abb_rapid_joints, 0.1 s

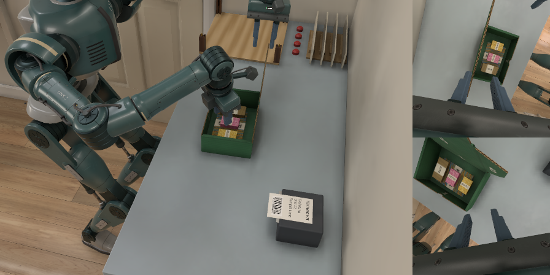R joints 94 33 -75 77 -81 97 -4, 540 -144 222, 2 24 -97, 78 -62 -14, 36. L joints 114 9 -96 40 -63 100 -44, 588 82 314, 0 -20 -98, -98 -20 4, 36. Torso joints 330. Base. Camera 763 -935 995, -22 65 -72, 95 32 0
T_ROB_R: MoveAbsJ [94.4,33.0,-74.7,77.4,-81.1,97.0,-4.0], vmax, fine, tool0;
T_ROB_R: g_MoveTo 36.2;
T_ROB_L: MoveAbsJ [113.6,9.1,-95.8,39.7,-63.4,100.2,-44.4], vmax, fine, tool0;
T_ROB_L: g_MoveTo 35.9;
Set_torso [330.1];
Set_base [0.0,0.0,0.0];

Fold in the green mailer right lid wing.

T_ROB_R: MoveAbsJ [94.3,30.9,-73.6,71.3,-80.2,97.6,-15.7], vmax, fine, tool0;
T_ROB_L: MoveAbsJ [112.4,2.5,-95.8,25.6,-64.0,103.5,-54.8], vmax, fine, tool0;
Set_base [0.1,-0.2,0.0];
